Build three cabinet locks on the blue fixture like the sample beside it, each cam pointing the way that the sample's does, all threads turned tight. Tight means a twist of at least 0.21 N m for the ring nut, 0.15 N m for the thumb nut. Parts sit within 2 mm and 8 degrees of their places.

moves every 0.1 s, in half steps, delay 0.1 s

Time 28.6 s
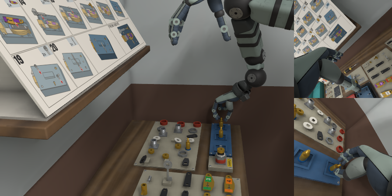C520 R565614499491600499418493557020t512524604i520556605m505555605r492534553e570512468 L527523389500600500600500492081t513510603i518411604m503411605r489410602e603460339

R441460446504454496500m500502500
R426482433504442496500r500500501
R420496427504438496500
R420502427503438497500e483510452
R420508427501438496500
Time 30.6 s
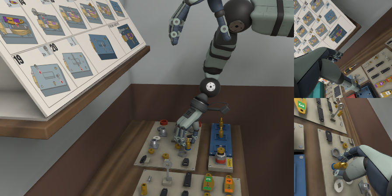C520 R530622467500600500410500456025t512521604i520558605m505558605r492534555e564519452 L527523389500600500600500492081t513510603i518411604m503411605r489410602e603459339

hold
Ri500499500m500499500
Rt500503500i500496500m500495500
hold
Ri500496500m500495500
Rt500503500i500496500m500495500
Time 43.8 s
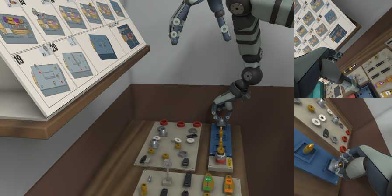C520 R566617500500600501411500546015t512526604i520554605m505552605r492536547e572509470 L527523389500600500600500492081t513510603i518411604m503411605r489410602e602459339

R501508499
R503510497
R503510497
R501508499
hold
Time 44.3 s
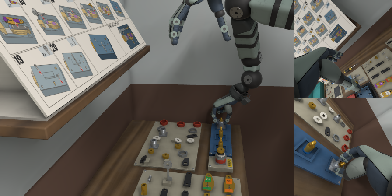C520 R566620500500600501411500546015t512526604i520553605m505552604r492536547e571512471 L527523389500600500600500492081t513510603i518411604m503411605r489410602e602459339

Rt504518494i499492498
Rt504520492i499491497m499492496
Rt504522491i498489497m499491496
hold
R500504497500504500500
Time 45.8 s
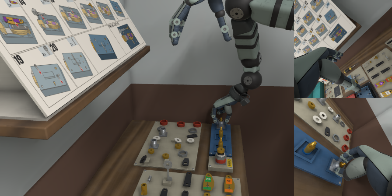C520 R566621500500600501412499547014t512526604i519553605m504551604r492536547e571513470 L527523389500600500600500492081t513510603i518411604m503411605r489410602e602460339

hold
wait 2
R501506499
R501512499
R501516499
R503516500
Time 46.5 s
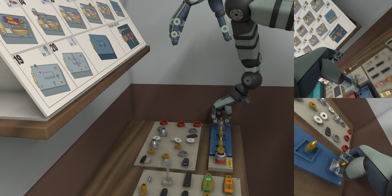C520 R566621500499600501411499546014t512526604i519553605m504551604r492536547e571514470 L527522389500600500600500492081t513510603i518411604m503411605r489410602e602460339

R503516500
R503520500
R503522500
R503522500
R503522500t503522491m500491496
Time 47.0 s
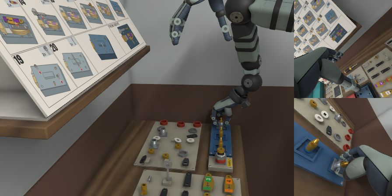C520 R566623500499600501411498546014t512526604i519553605m504552604r492536547e570516471 L527522389500600500600500492081t513510603i518411604m503411605r489410602e602460339

hold
hold
R503512500
R504502499t502517495i499493498m500494498
R504500499t501506498i500497499m500498499
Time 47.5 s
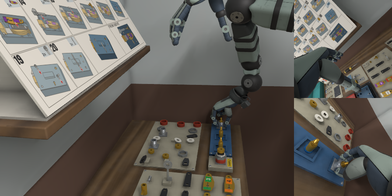C520 R565623500499600501411499546014t512526603i519552605m504551603r492536547e570515471 L527523388500600500600500492081t513510603i518411604m503411605r489410602e602460339

R504500499t500499500i500501500m500501500
hold
R504500499m500501500
Rt500499500i500501500m500501500
Rt500497500i500503500m500503500
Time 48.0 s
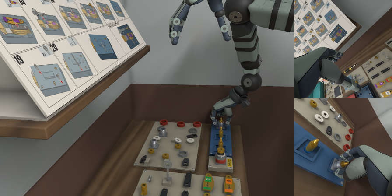C520 R566623500500600501411499546018t512524604i519554605m504553604r492536547e571515471 L527522389500600500600500492081t513510603i518411604m503411605r489410602e603460339

Rt500497500i500504500m500504500
Rm500502500
hold
R501496499i499501500
R501480499
R500460497t500497500i500502500m500503500r500499502
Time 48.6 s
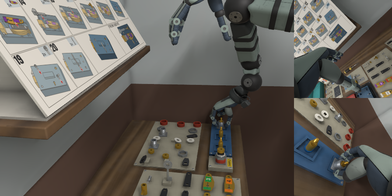C520 R566623500500600501411499546024t512521603i519558605m504556604r492536547e571515471 L527522389500600500600500492081t513510603i518411604m503411605r489410602e603460339

R497436497500498500500i501503500m501504501r500499504
R492420497500494500500t500497501m501505502r500499504
R463428494500486500500m501503501r500499505
R431448492500478500500r500499504
R410470494500476500500r500499504
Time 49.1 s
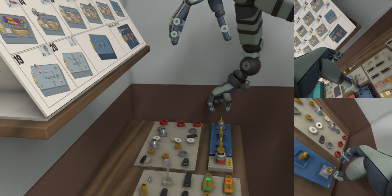C520 R562607499500600501409499541031t512518604i520561605m505561605r492535551e573500466 L527522389500600500600500492081t513510603i518411604m503411605r489410602e603460339

R402486492499476499500e485506467
R402498492500476500500i500501500m500501500e483520477
R407506491499476501500e485528490
R407514491499476501500
R407522491500476503500
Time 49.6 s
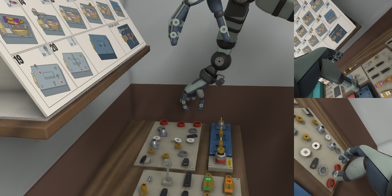C520 R536603498500600500402500519032t512517604i520562605m505562605r492534555e570501458 L526523389500600500600500492081t513510603i518411604m503411605r489410602e603460339

R411532492501476501500
R418538494501476501500
R435542494500476503500
R453540495500478503500
R477522497501486501500
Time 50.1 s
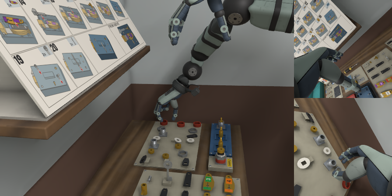C520 R513613495500600500400500495032t512517604i520562605m505562605r492534555e567517463 L526523389500600500600500492081t513510603i518411604m503411605r489410602e603459339

hold
R503498497
hold
R501500499
R501516499
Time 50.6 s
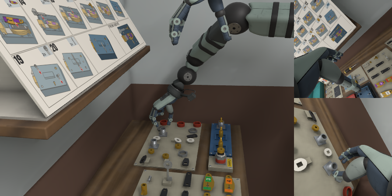C520 R510616495500600500401500489032t512517604i520562605m505562605r492534555e567522465 L527522389500600500600500492081t513510603i518411604m503411605r489410602e603459339

R503530497
R503528497
R503518497
R503508497
hold
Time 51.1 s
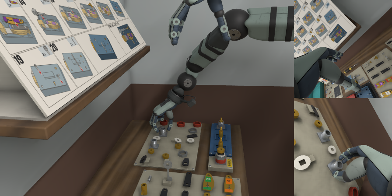C520 R510623495500600500401500489032t512517604i520562605m505562605r492534555e567527466 L527523389500600500600500492081t513510603i518411604m503411605r489410602e603459339

hold
Rt501502500m500499500
Rt501506500i500496500m500495500
Rt501509500i500493500m500492500
Rt500510500i500490500m500490500
Rt500504500i500491500m500496500
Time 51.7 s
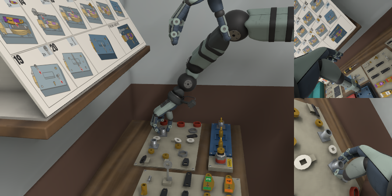C520 R510623495500600500401500489021t513524605i520557605m505556605r492534555e567527466 L527523389500600500600500492081t513510603i518411604m503411605r489410602e603459339

Rt500499500i500501500m500495500
Rt501506498i499499499m500498499
Rt502517494i499495498m500494497r500500498
Rt502524491i499490497m500492496
Rt501517494i499491498m500493497r500500497
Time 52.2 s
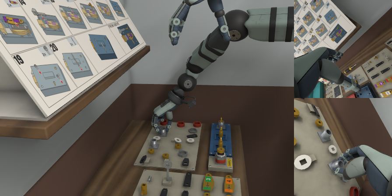C520 R510623495500600500401500489015t513527604i520555605m505553605r492534554e567527466 L527523389500600500600500492081t513510603i518411604m503411605r489410602e603459339

R503496497
R503484497r500500498
R506470497r500500498
R520450492500502500500
R541436485499506499500r500500498
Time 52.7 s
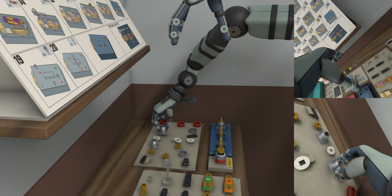C520 R511619495500600500401500489014t513527604i520555605m505553605r492534551e567525466 L527523389500600500600500492081t513510603i518411604m503411605r489410602e603459339

R568438475499506499500
R591450470500506500500r500500498
R602466467500506500500t501518493i498490496m500491496r500501498e506448469
R605478467499508499500t501520492i498488496m500490496
R606488468499508499500t502523491i498487496m500489495
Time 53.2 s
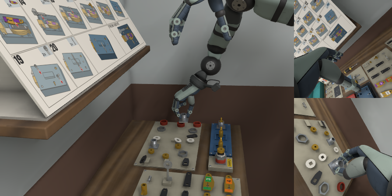C520 R532606488499600500400499496014t513527604i520555605m505553605r492534548e568506458 L527522389500600500600500492081t513510603i518411604m503411605r489410602e603459339

R608494467500506497500r500501499
R608504467500506497500i498488496
R599512470500506500500m499489495
R568526481500504500500
R533536490499502499500
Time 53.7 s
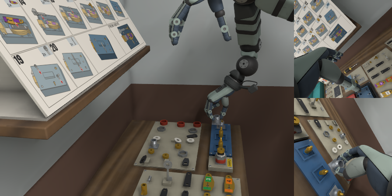C520 R559607481499600500400499503014t513527604i520554605m505553605r492536547e571501461 L527523389500600500600500492081t513510603i518411604m503411605r489410602e603459339

R510526496
hold
hold
hold
hold
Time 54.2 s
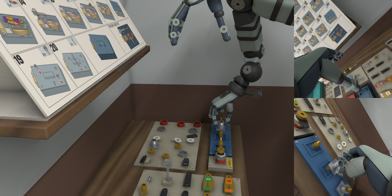C520 R561611480500600500400500503014t513527604i520555605m505553605r492536547e571506465 L527523389500600500600500492081t513510603i518411604m503411605r489410602e602460339

hold
R501500499500498503500
R503502500497492506500
R504504501497490506500
R504506501499494504500e501518516
